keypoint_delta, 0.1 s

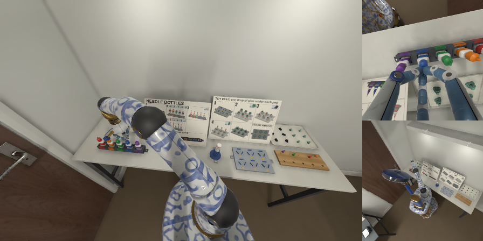R -333 600 418, 0 100 -2, -68 1 73, 1, tips 0 -6 146, 8 5 145, -8 5 145. Base. Camera 1507, 0 73 69, 100 0 0

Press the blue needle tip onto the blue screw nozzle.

R500502500497500503503500497t500502499i492498496m508499496
